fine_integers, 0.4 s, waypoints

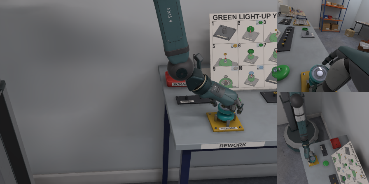R 673 -77 64, 38 37 -85, 71 -71 1, 44, tips 14 6 124, 15 87 126, 6 44 67. Camera 263 -808 627, 14 83 -53, 98 -17 -2
67272,-7709,6405,-26253,-10949,-7533,4373,1433,643,12435,1462,8678,12553,634,4353,6687

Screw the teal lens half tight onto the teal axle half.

67404,-7533,6580,-24579,-18677,-1223,4460,1537,620,12436,1466,8794,12547,633,4370,7424
